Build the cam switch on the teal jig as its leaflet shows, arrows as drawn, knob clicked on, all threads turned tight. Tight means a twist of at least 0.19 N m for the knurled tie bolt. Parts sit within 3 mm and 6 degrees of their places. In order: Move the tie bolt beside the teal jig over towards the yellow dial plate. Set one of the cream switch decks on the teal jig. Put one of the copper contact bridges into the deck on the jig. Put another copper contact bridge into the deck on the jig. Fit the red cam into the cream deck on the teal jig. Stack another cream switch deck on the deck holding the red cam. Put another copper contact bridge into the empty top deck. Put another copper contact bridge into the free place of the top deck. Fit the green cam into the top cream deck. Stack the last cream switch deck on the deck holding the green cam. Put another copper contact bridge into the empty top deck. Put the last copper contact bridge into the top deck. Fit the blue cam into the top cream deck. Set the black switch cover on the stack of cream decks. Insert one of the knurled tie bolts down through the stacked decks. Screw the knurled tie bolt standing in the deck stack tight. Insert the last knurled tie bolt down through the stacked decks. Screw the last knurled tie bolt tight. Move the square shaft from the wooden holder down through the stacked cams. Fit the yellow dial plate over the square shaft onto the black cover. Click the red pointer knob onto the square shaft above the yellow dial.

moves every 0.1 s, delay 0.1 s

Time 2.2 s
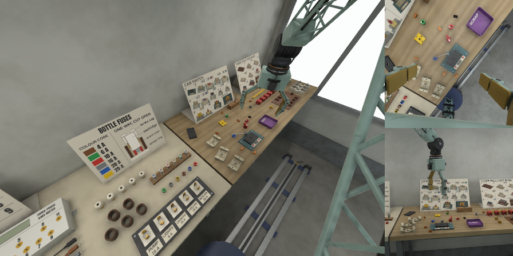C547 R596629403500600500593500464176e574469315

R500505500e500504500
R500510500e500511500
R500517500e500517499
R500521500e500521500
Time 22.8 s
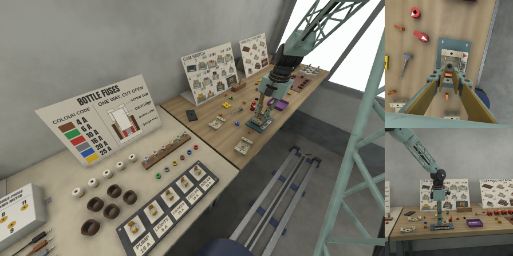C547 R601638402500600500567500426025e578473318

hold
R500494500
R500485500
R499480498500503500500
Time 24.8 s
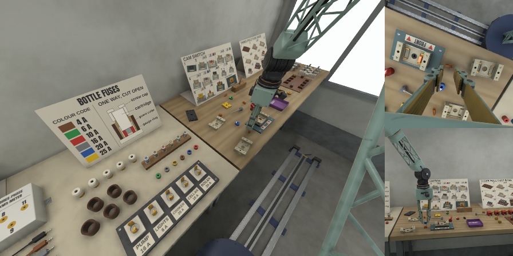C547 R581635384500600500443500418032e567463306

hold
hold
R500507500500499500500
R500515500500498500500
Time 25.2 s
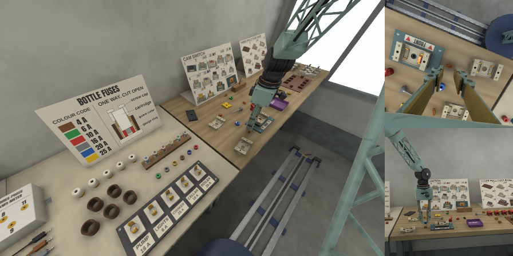C547 R581635384500600500443500418032e567463306

R500518500
R500514499
R500509500
R500507500500500500487
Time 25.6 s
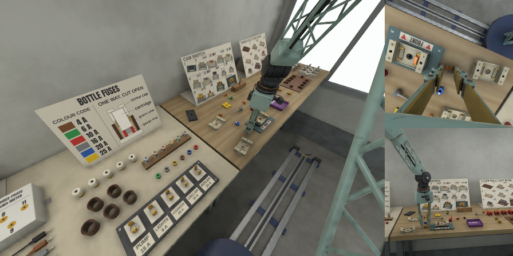C547 R581642384500600500445500417032e568465310

hold
R500502500
hold
hold
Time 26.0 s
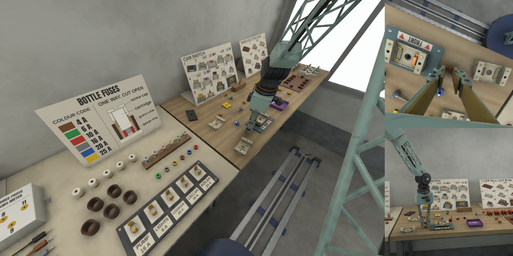C547 R581643384500600500445500417023e568466312

hold
R500500501500500500495
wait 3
R502488501500498500500
R504476503500494500500
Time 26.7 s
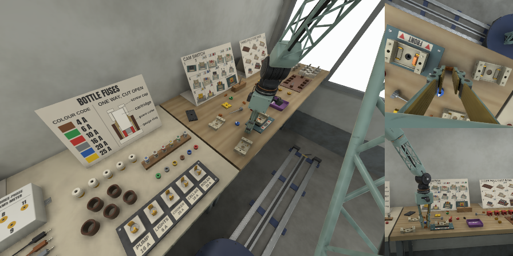C547 R581643384500600500445500417022e568466312

R511468509500483500500
R518472517500473500500
R524478522499466500500
R525486523500464500500
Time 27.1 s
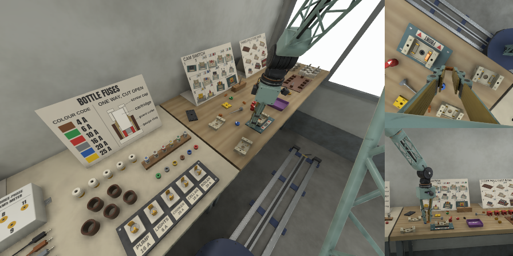C547 R585632388500600500465500406022e569463307

R526493523500463499500
R526496523501462499500
R525501523501463499500
R523503521501466499500
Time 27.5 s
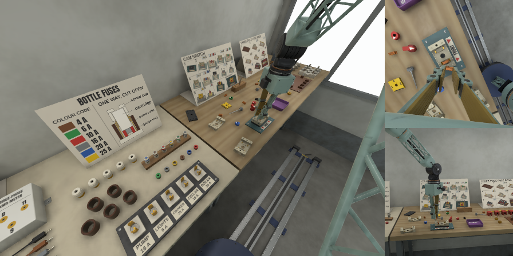C547 R596628397499600499519499402022e575467311

R520504519501471499500
R517506515501476499500
R511509510501483499500
R506512506501490499500
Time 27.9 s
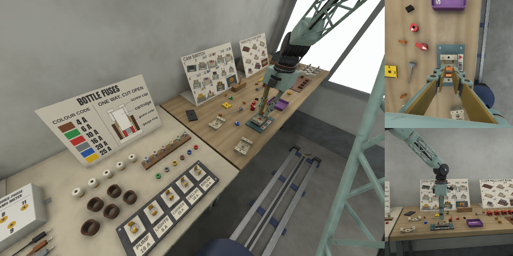C547 R605629405499600499559499420022e580472317

R503512503501496499500
R501510500
R500506500501500500500
hold
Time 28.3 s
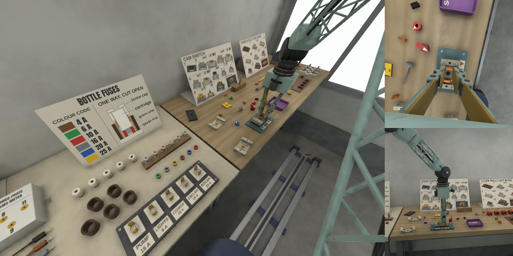C547 R607634406500600499567499425022e581474319

R500500500
hold
hold
R500501500
R500503500
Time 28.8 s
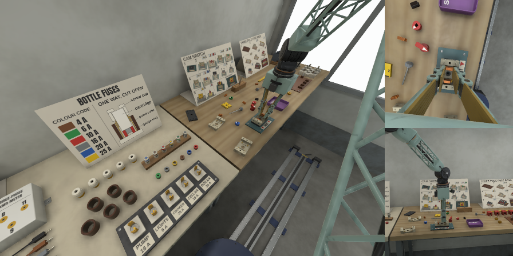C547 R607634407500600500567500425022e581474319

R500505500
R500507500
R500507500
R500505500
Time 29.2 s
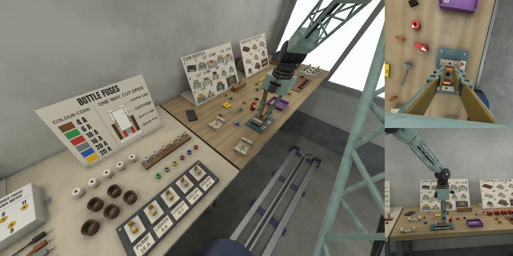C547 R607637406500600500567500425022e581475320

R500502500
R500501500
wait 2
R500501500500500500510
R500501500500500500506
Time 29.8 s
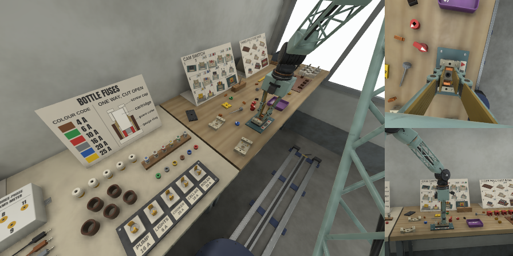C547 R607638407500600500567500425022e581476321

hold
hold
R500494500
R500484500
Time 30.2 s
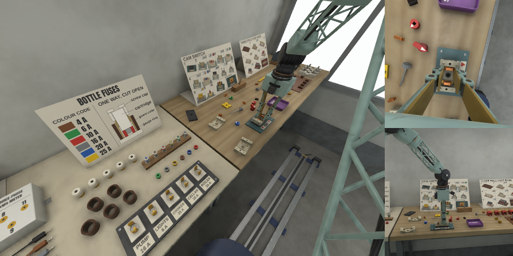C547 R607638407500600500567500425028e581476321

R500479504500502500500
R501482510500505500500
R501490523501511499517
R502495537502518497500
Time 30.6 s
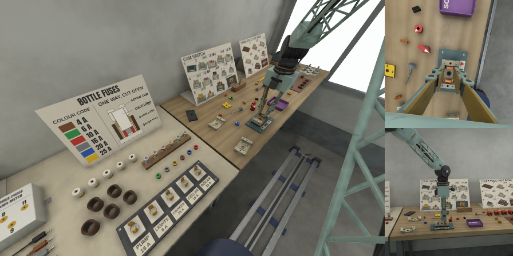C547 R607631408500600500564500423028e581474319

R502501549502523496500
R503504555502526495500
R503506554502526495500
R502507550503524495500
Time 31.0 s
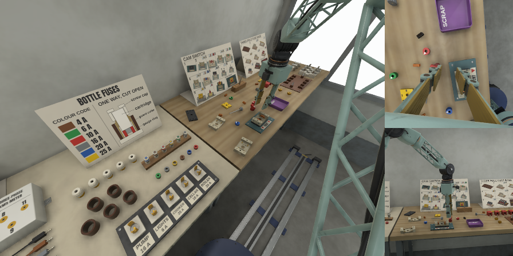C547 R608630427505600501537499407045e579482329

R503508543503521495500
R503508535503517496500
R502509526502512497500
R501508516502507498500
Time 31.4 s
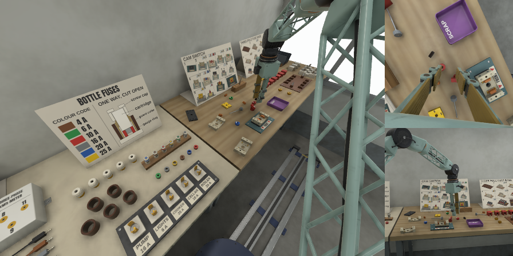C547 R610633445511599499506498400045e578496343

R500505509502504499500
R501502503502501499500
hold
R500500499
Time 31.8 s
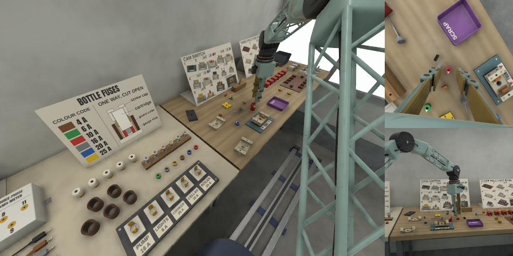C547 R610635450513599499499499400045e578500346

hold
R500505500
R500512500500502500500
R499517500
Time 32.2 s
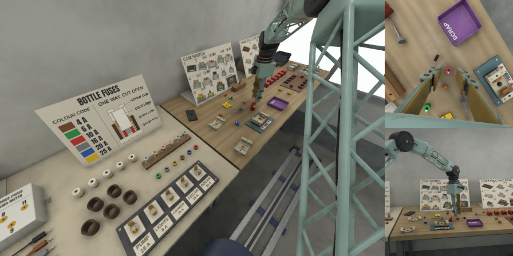C547 R610635450513599500499500400045e578499346

R499516500
R500511500
R500508500
R500505500500500500473
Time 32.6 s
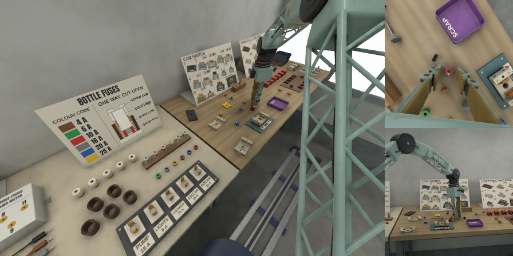C547 R610642450513599499498500400045e578502348

R500503500
hold
hold
hold
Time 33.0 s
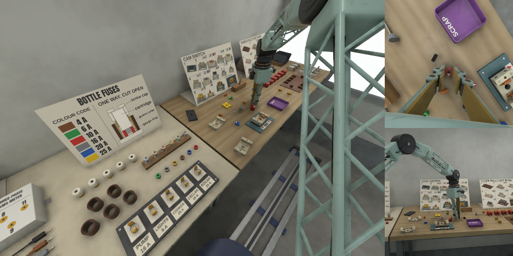C547 R610643450513599499498500400024e578503349

hold
hold
R500489497500499501490
R499478492500496501500
R498470479500491502500
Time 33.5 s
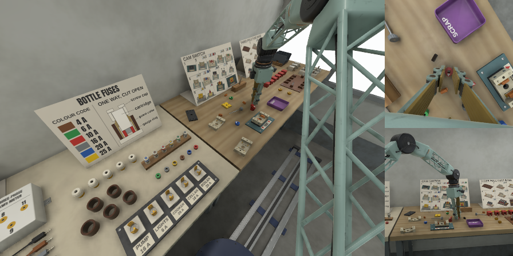C547 R610641449513599499499500400024e578502348

R496472467500485503500
R496477458499481504500
R495483454498478504500
R495491452497477504500
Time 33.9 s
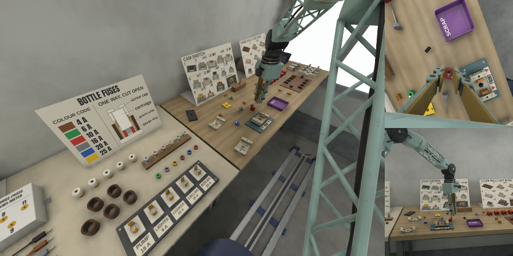C547 R608630435509600504522502403023e578487335

R495494451496478504500
R495499454495479504500
R495502459495480504500
R496506465496483503500
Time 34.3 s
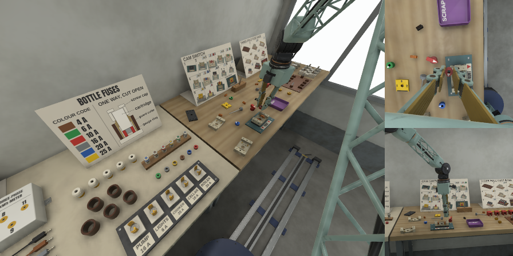C547 R605628415504600503552501415023e578475321

R497508471496487503500
R498513482497491502500
R499516491
R499516497
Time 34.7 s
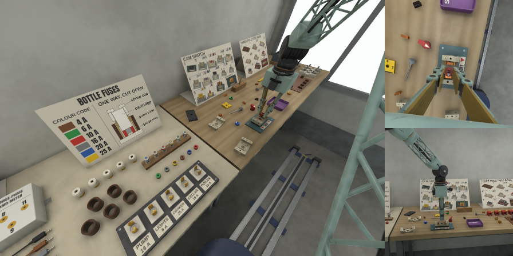C547 R604632404500600501566500425023e579471316

R500511500499499500500
R500505501
hold
hold
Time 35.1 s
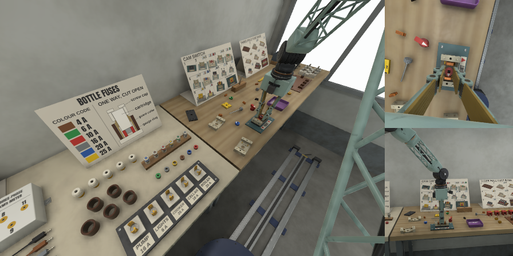C547 R604636404500600499567500426023e580474319

R499503500
R499505499
R500505500
hold
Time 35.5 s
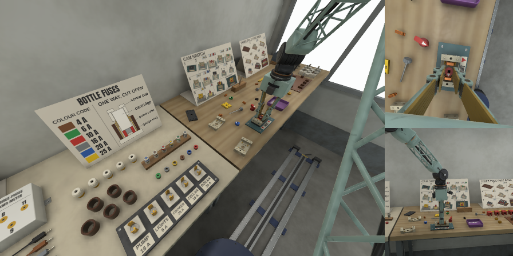C547 R604637404500600500567500426023e580474319

R501501501
hold
R501501500
R500502500
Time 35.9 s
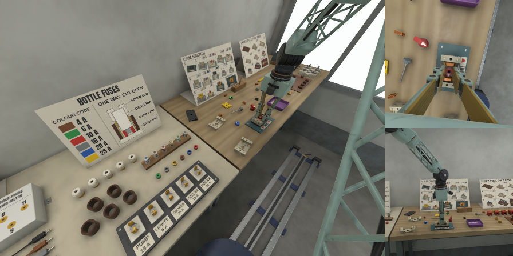C547 R604638404500600500567500426023e580474320

hold
R499502500
hold
hold
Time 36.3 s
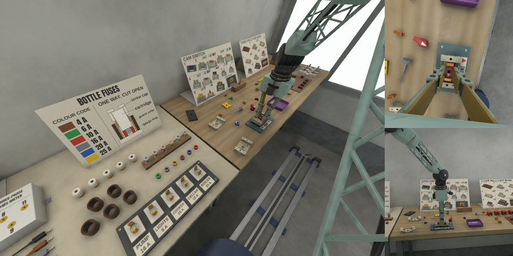C547 R604638404500600500567500426023e580475320

R500500500
hold
hold
hold
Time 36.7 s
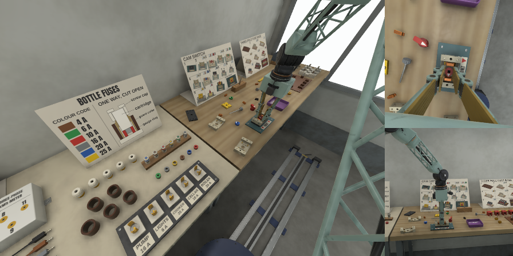C547 R604638404500600500567500426023e580475320

R500500500500500500510
R500500500500500500507
hold
hold
R500497500
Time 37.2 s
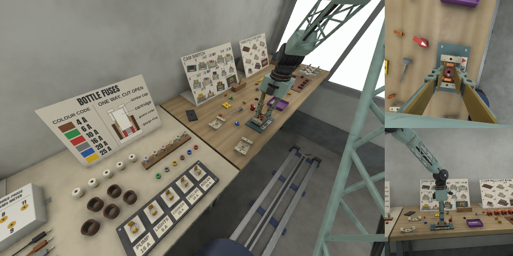C547 R604638404500600500567500426031e580475320

R500489500
R498482497500502500540
R493482490500508500540
R485486481500516500540
